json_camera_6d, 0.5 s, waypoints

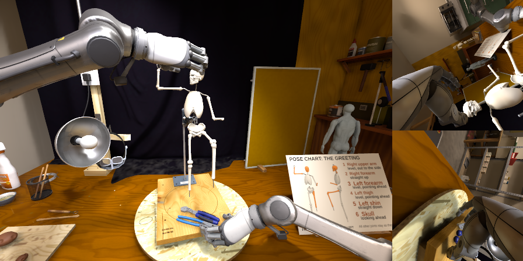R 76 342 562, -44 31 84, -77 35 -54, 78, tips 11 4 133, 25 99 135, -9 97 134, -22 99 131. L -23 -184 481, 33 -5 94, -94 -7 33, 65, tips 12 -10 134, 25 -91 136, 6 -91 135, -12 -91 132. Base. Head 0 15. Camera 543, 0 -97 -26
{"right": {"position": [0.076, 0.342, 0.562], "rotation": [0.465, 0.881, -0.081, -0.765, 0.355, -0.537], "gripper": 0.078, "thumb": [0.011, 0.004, 0.133], "index": [0.025, 0.099, 0.135], "middle": [-0.009, 0.097, 0.134], "ring": [-0.022, 0.099, 0.131]}, "left": {"position": [-0.023, -0.184, 0.481], "rotation": [-0.050, 0.996, 0.071, -0.941, -0.071, 0.331], "gripper": 0.065, "thumb": [0.012, -0.010, 0.134], "index": [0.025, -0.091, 0.136], "middle": [0.006, -0.091, 0.135], "ring": [-0.012, -0.091, 0.132]}, "base": [0.000, 0.000, 0.000], "head": [-0.001, 0.262]}

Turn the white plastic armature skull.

{"right": {"position": [0.078, 0.361, 0.570], "rotation": [0.530, 0.843, -0.093, -0.748, 0.413, -0.519], "gripper": 0.077, "thumb": [0.011, 0.004, 0.133], "index": [0.025, 0.099, 0.135], "middle": [0.027, 0.094, 0.135], "ring": [-0.020, 0.099, 0.131]}, "left": {"position": [-0.022, -0.191, 0.506], "rotation": [-0.065, 0.993, 0.095, -0.928, -0.095, 0.360], "gripper": 0.064, "thumb": [0.012, -0.011, 0.134], "index": [0.025, -0.092, 0.136], "middle": [0.006, -0.091, 0.135], "ring": [-0.012, -0.092, 0.131]}, "base": [0.000, 0.000, 0.000], "head": [-0.001, 0.263]}
